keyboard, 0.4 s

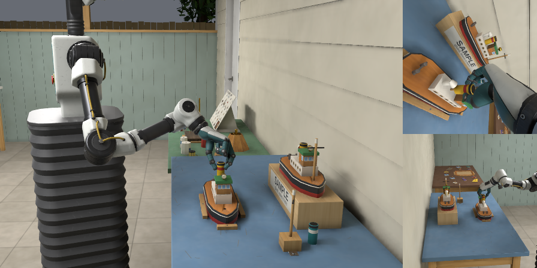R 67 433 1312, 8 91 -42, 100 -5 8, 20, tips 15 30 124, 24 64 125, 6 64 125, -10 42 56, -22 42 51. Base. Camera 577, 0 24 97, 100 -1 0

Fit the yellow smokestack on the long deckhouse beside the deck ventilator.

> d1 f9 w1 e1 j1 x15
